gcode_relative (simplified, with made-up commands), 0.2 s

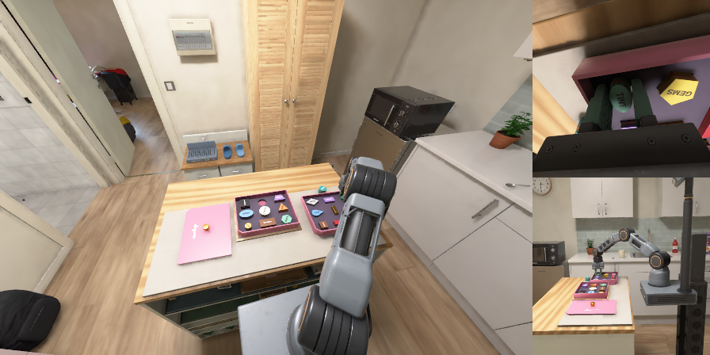R 498 -369 936, -1 0 -100, -100 7 1, 28. Base. Camera 21 146 1581, 73 -18 -66, -24 -97 0

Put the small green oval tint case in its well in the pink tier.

G91 G1 X0.0 Y0.0 Z0.0 A0.0 B0.0 C0.0 S39.7
